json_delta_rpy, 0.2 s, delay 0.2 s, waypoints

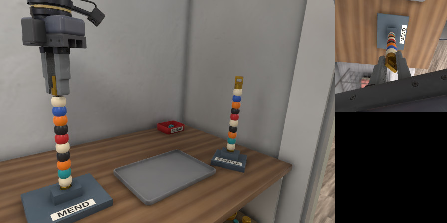R 549 215 252, 1 0 -100, -88 -48 -1, 21. Base. Camera 104 268 314, 80 -55 -24, -56 -83 4

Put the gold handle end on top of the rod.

{"arm": {"position": {"x": -1.2, "y": 0.0, "z": -2.8}, "rotation": {"roll": 0.1, "pitch": 0.5, "yaw": -34.4}, "grip": 0.00}, "base": {"forward": -0.2, "left": 0.1, "turn_left": 0.0}}
